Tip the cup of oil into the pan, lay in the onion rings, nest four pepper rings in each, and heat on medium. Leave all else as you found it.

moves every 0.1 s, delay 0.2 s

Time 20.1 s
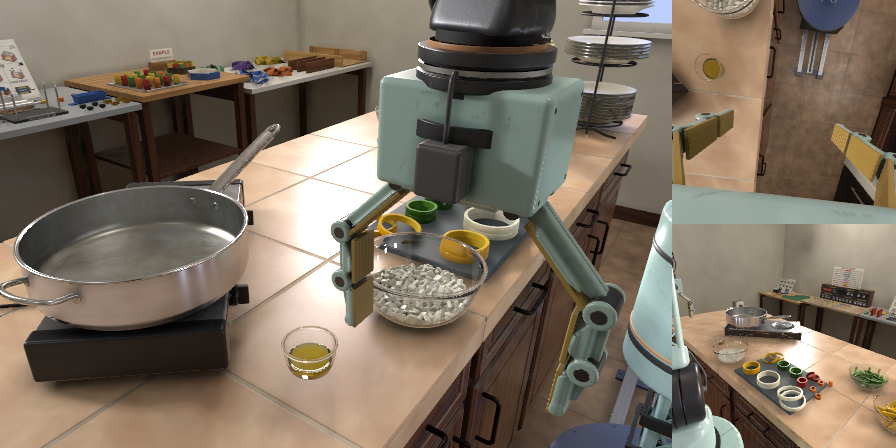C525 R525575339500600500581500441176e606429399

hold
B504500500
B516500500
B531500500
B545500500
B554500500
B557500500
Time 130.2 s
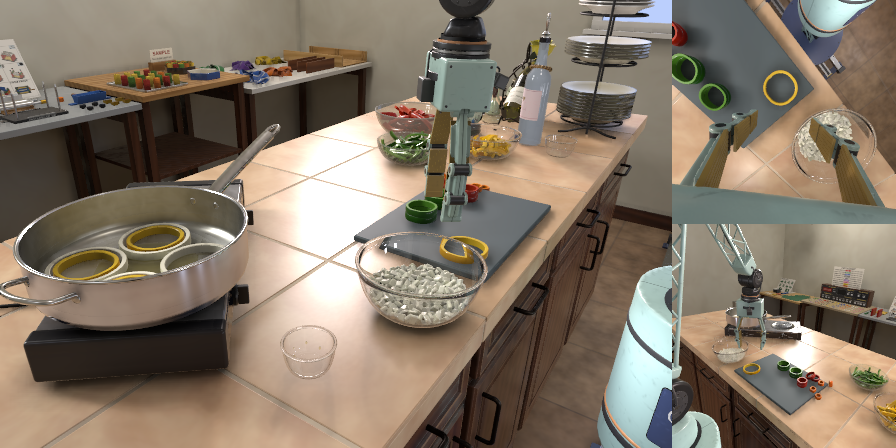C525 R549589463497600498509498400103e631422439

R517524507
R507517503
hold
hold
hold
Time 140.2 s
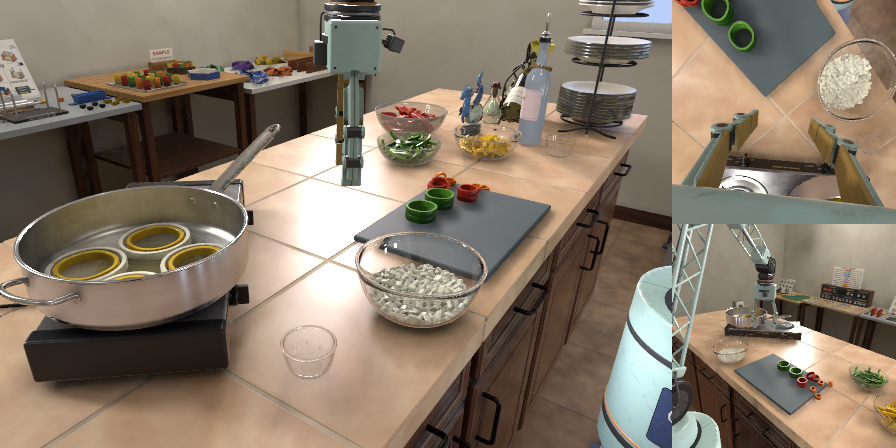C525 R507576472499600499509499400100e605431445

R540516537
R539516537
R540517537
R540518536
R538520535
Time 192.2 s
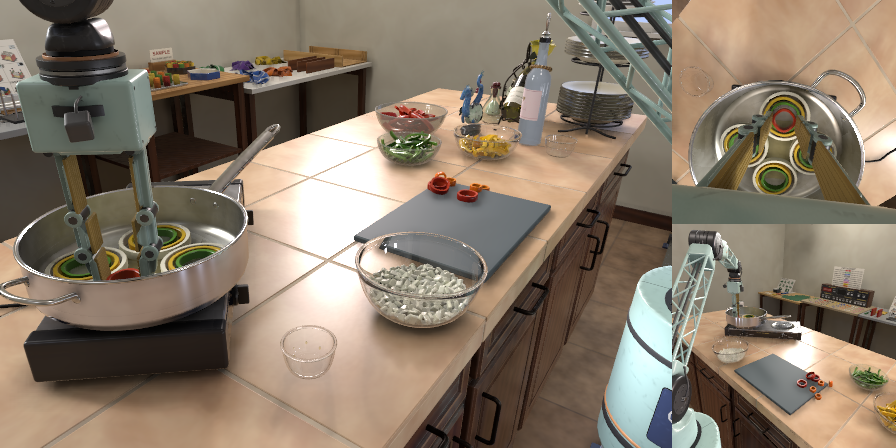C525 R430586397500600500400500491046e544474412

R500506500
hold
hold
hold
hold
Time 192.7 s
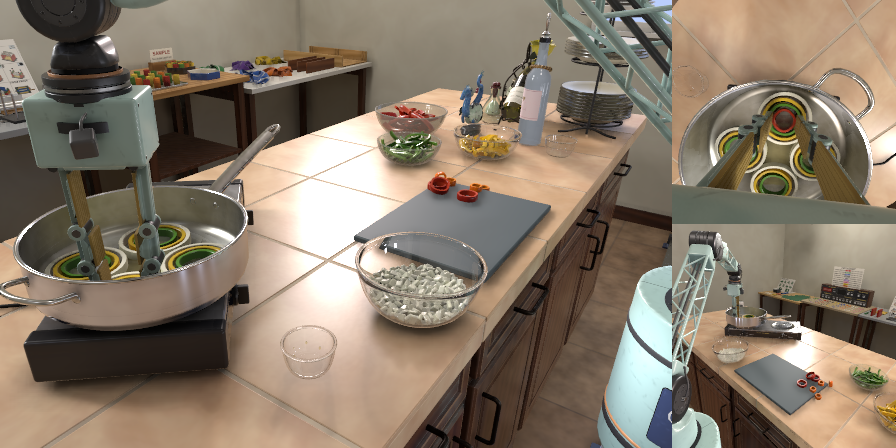C525 R430589397499600500400500491046e544474412

hold
R500500500500500500516
hold
hold
hold
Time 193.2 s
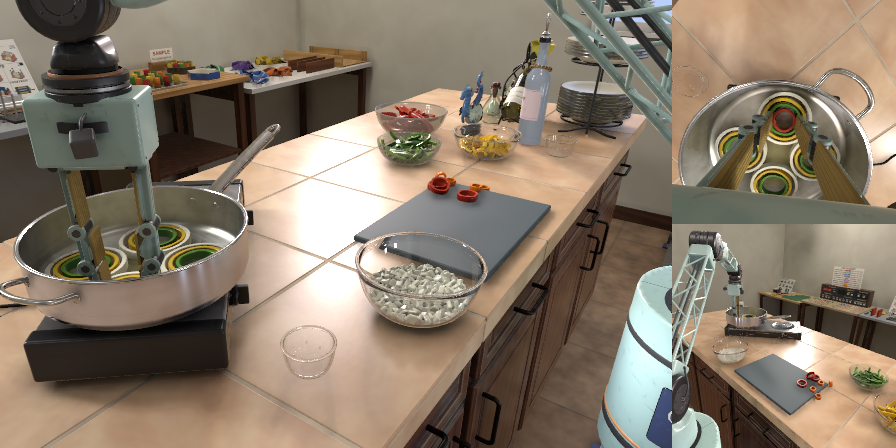C525 R430589397500600500400500491046e544474412

hold
hold
R502497501
R504490505
R511481512
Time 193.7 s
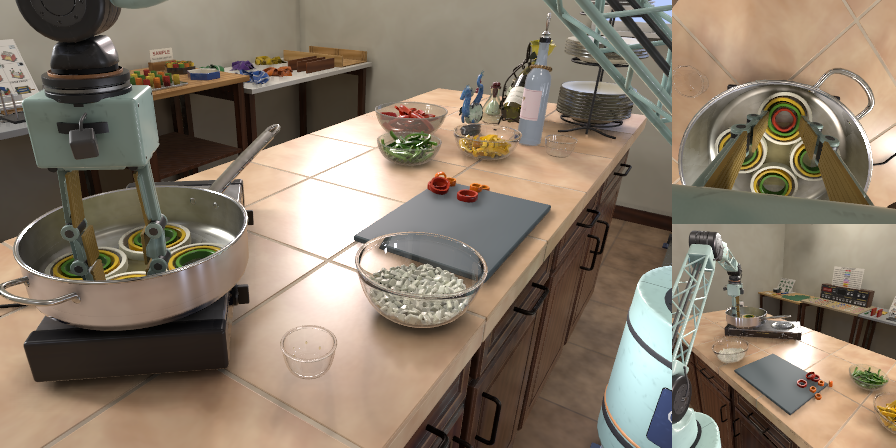C525 R430589397500600500400500491062e544474412

R520474522
R528470529
R532469533501500499500
R534472535503500498500
R536473536504500498500
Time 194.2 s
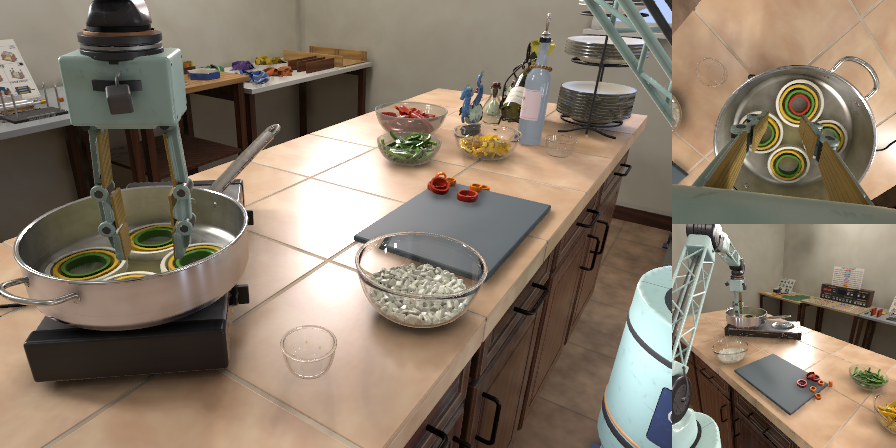C525 R441576408498600500400498491062e556461418

R536474537505500498500
R537476539505500498500
R537481540505500497500
R538485540505501497500
R538489541506501497500
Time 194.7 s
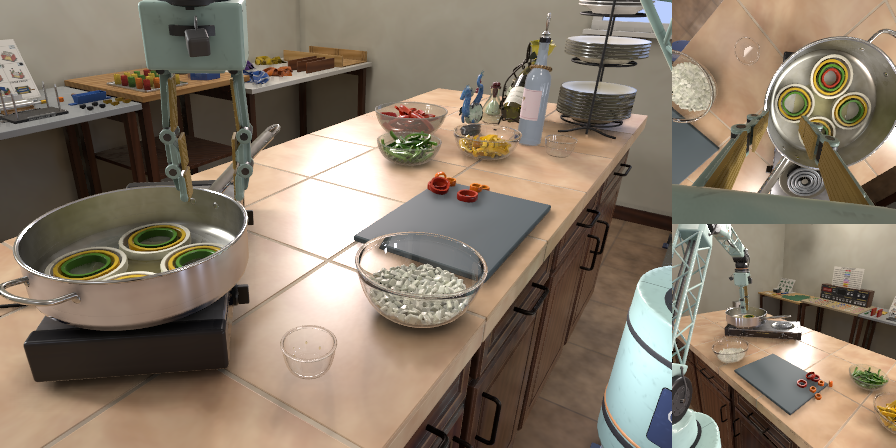C525 R460564427498600506400499491062e574446426

R539492541506500497500
R539497542505500497500
R539501542505500498500
R539505542506500498500
R539508541506500498500
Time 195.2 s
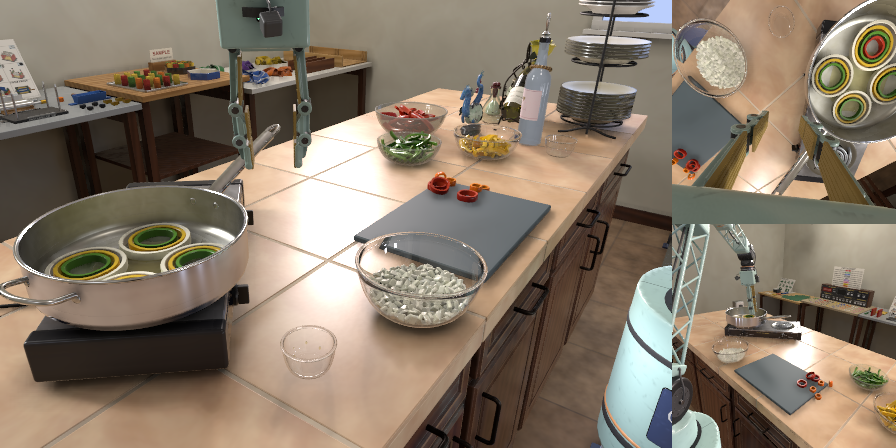C525 R477561446500599513400501491062e587438431

R538512541506501497500
R538514541505501498500
R537516540505500498500
R538517541506500498500
R537518540506500498500
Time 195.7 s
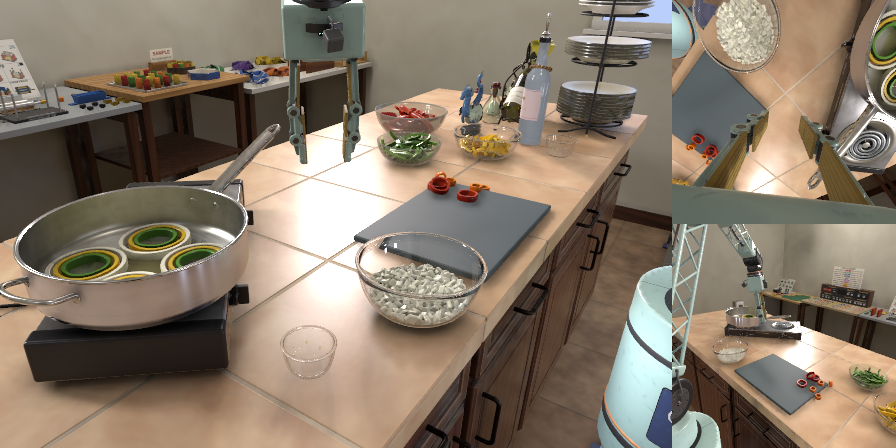C525 R499567469501598520400503492062e602431437

R537518540506500498500
R537517540505500498500
R536518540505500498500
R536518541506501498500
R537518541506501499500
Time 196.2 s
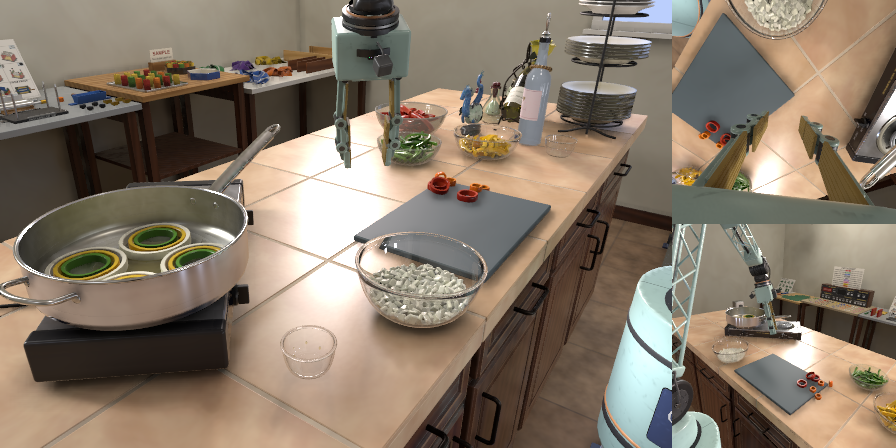C525 R518577490502596527400505491062e610429442

R537518540506500499500
R537518540506500499500
R536518540506500498500
R537518541505500498500
R537518540505500498500
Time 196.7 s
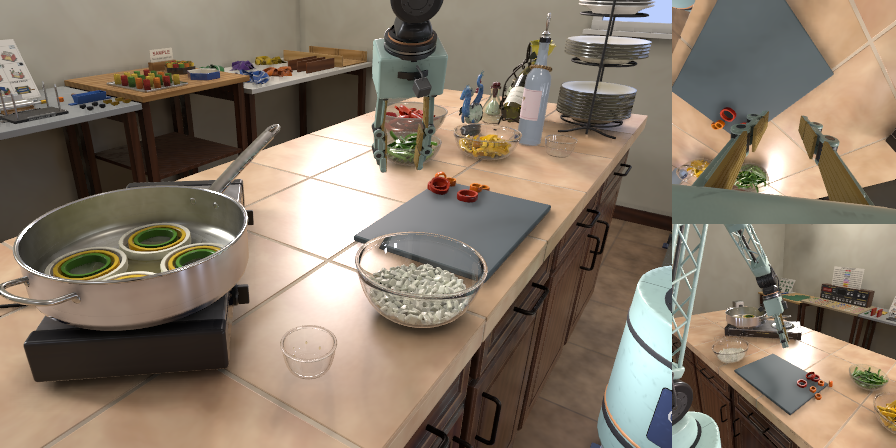C525 R537586510503594535400506492062e615428448

R537517540505501499500
R536517539
R535517538
R529515532
R522511524
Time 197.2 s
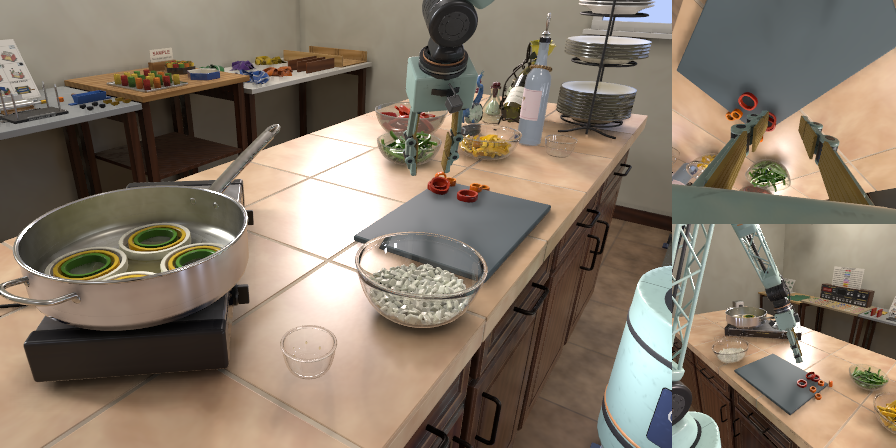C525 R554594528504592538401507493062e618428455

R513505514
R505502507
R501501502502500499500
hold
hold
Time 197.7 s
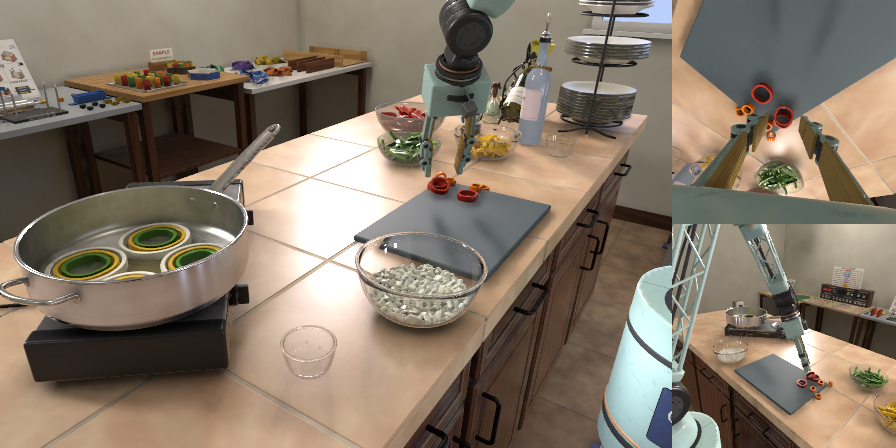C525 R561598537504592539401507493062e619429461

hold
R500506503501500500500
R500512506502500501500
R500518508502500502500
R501519508503500502500
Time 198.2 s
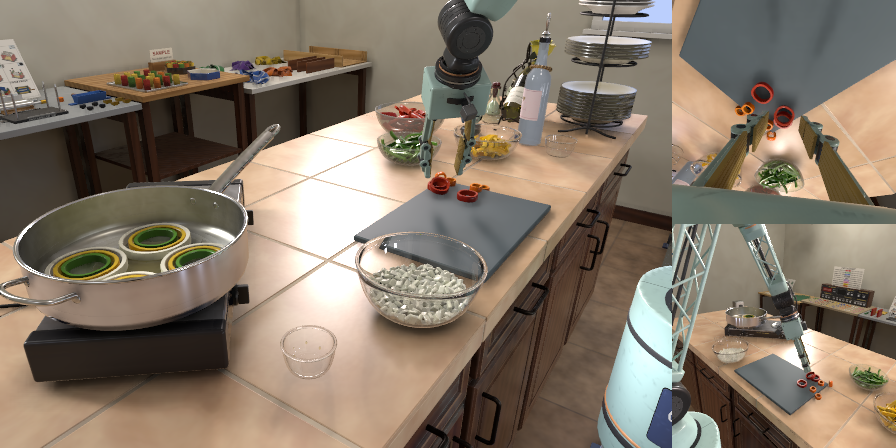C525 R561600538504591541401507493062e617429462

R501517507
R501513505501499501500
R501506503
hold
hold
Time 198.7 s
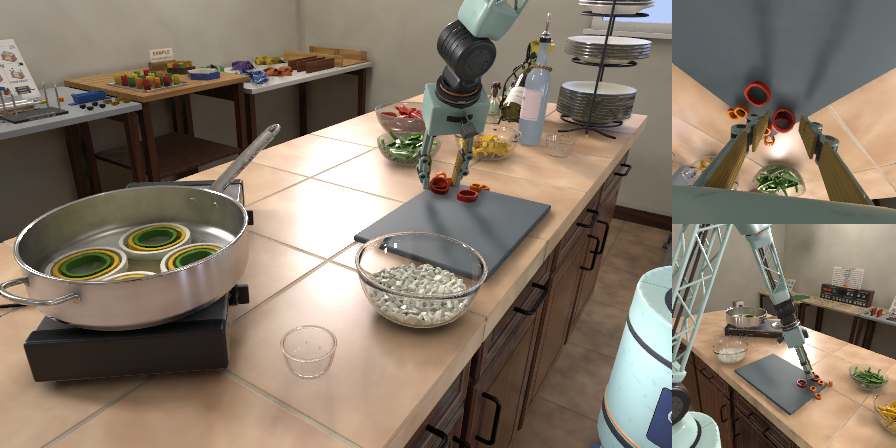C525 R562608541502590543400506493062e612432467

hold
R500500500500500500479
hold
hold
hold
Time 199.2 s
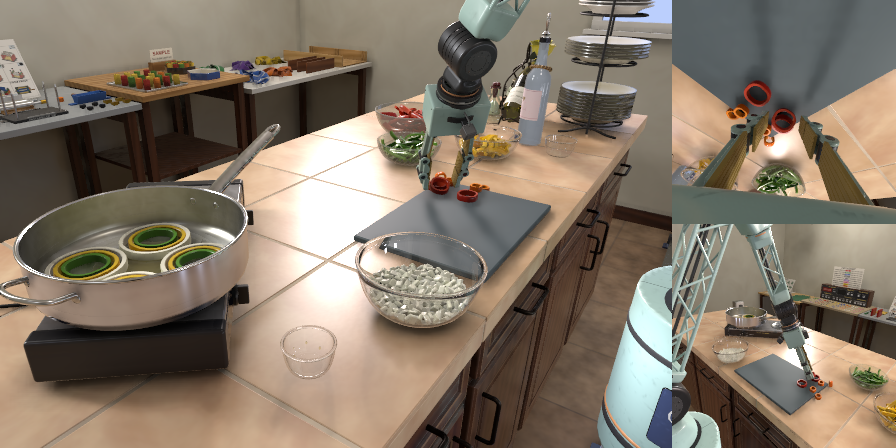C525 R562608541502590543400505492062e612432467

hold
hold
R499499500
R498492497
R495484493
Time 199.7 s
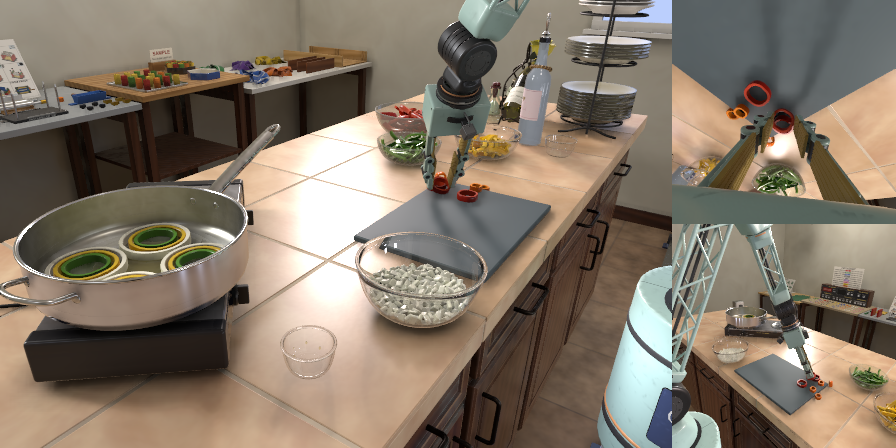C525 R562608541502590543400505492041e612432467

R487474486
R477468480
R469466474498500500500
R465468472497500500500
R462470471496500500500
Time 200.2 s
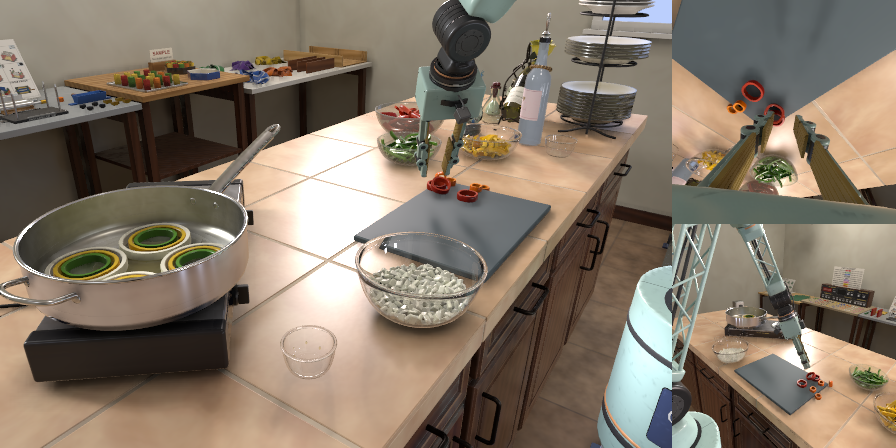C525 R555596535501590543400505492041e617429460

R461472470495500500500
R459475470494500500500
R458477469494500500500
R457479468494500501500
R457480468494500501500
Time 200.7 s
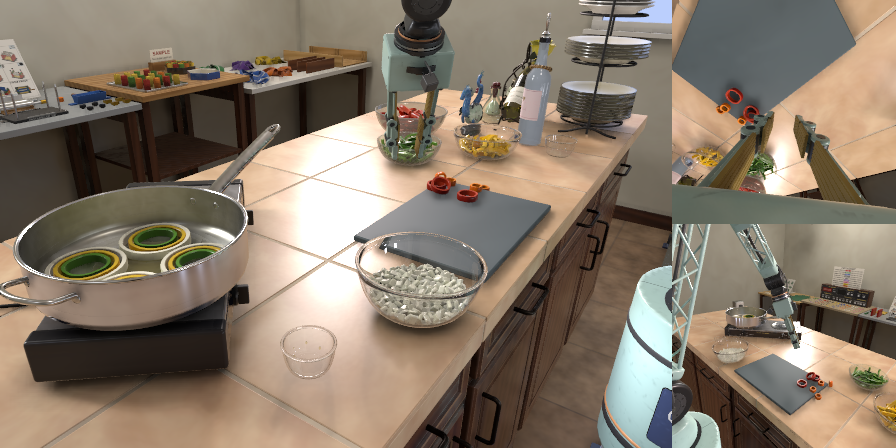C525 R534580518502593537400505492041e616428450

R456483468494500501500
R456486468494500501500
R455487467494499501500
R455488467494499501500
R454491466494500501500
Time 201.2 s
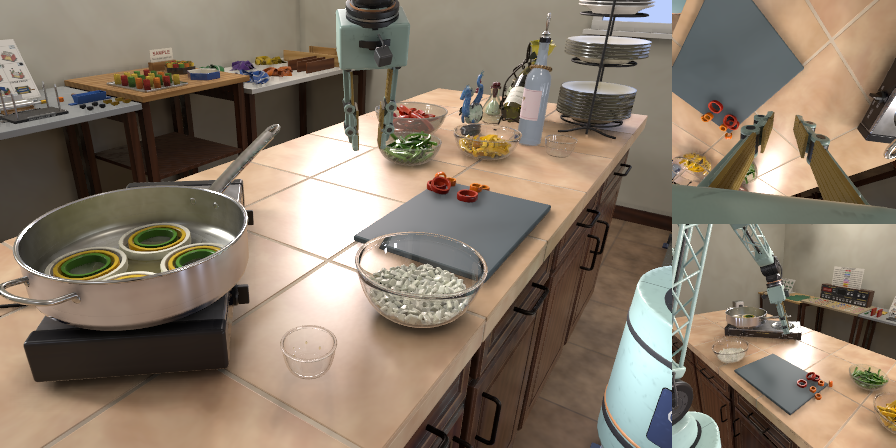C525 R511571501502596529400504492041e607430446

R455492466494500501500
R454494466494500501500
R454494466494500502500
R454494466494499502500
R454495467494499502500
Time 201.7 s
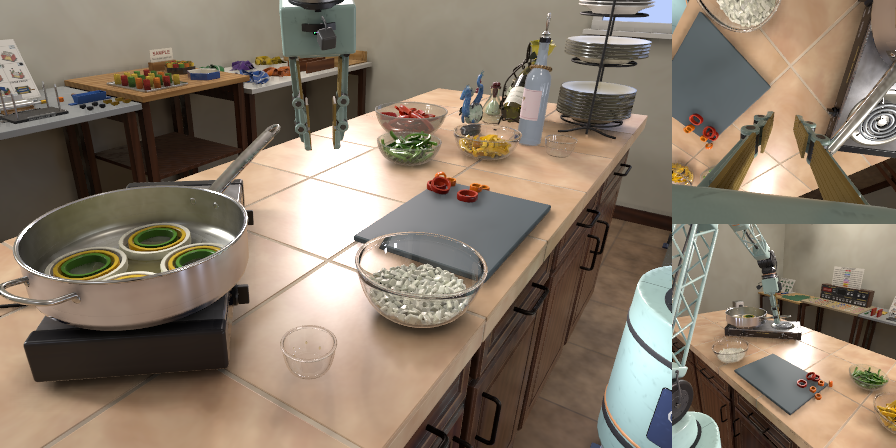C525 R491566485502598521400504492041e596435444

R454495466494500502500
R454496466494500501500
R454496466494500501500
R453497466494500502500
R454498466494500502500
